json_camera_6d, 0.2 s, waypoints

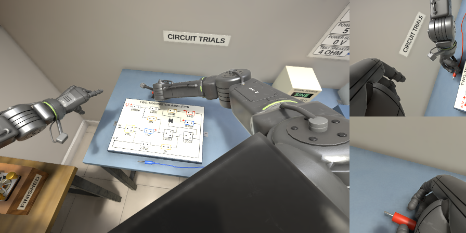R -100 -121 860, -41 35 84, 35 -79 51, 13, tips 14 21 90, 15 58 91, 5 37 63, -9 34 56, -18 33 50. L -289 -52 581, 4 -2 100, -66 75 4, 61, tips 13 11 103, 13 -89 104, 5 -37 62, -8 -34 56, -18 -33 50. Base. Head -32 57. Camera 1467, 0 -54 -84
{"right": {"position": [-0.100, -0.121, 0.860], "rotation": [-0.841, -0.501, -0.203, 0.348, -0.790, 0.505], "gripper": 0.013, "thumb": [0.014, 0.021, 0.090], "index": [0.015, 0.058, 0.091], "middle": [0.005, 0.037, 0.063], "ring": [-0.009, 0.034, 0.056], "little": [-0.018, 0.033, 0.050]}, "left": {"position": [-0.289, -0.052, 0.581], "rotation": [0.749, 0.662, -0.017, -0.662, 0.749, 0.036], "gripper": 0.061, "thumb": [0.013, 0.011, 0.103], "index": [0.013, -0.089, 0.104], "middle": [0.005, -0.037, 0.062], "ring": [-0.008, -0.034, 0.056], "little": [-0.018, -0.033, 0.050]}, "base": [0.000, 0.000, 0.000], "head": [-0.561, 1.003]}

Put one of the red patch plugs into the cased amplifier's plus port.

{"right": {"position": [-0.100, -0.118, 0.865], "rotation": [-0.840, -0.502, -0.203, 0.350, -0.790, 0.504], "gripper": 0.013, "thumb": [0.014, 0.021, 0.090], "index": [0.015, 0.058, 0.091], "middle": [0.005, 0.037, 0.063], "ring": [-0.009, 0.034, 0.055], "little": [-0.017, 0.033, 0.050]}, "left": {"position": [-0.289, -0.052, 0.581], "rotation": [0.749, 0.663, -0.016, -0.662, 0.749, 0.036], "gripper": 0.061, "thumb": [0.013, 0.010, 0.103], "index": [0.013, -0.088, 0.104], "middle": [0.005, -0.037, 0.062], "ring": [-0.008, -0.034, 0.056], "little": [-0.017, -0.033, 0.049]}, "base": [0.000, 0.000, 0.000], "head": [-0.560, 1.003]}
